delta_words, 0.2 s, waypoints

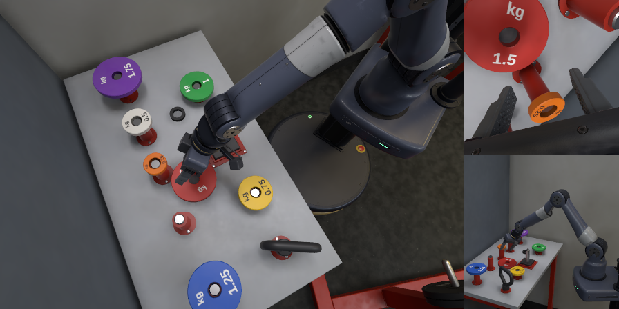R -103 635 204, -46 87 -20, -16 -30 -94, 66. Base. Camera 1558, 3 93 36, 100 -3 0

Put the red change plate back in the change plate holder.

R right 5 down 30 away 33 tipaway 10 ccw 9 tipright 11 B499500500
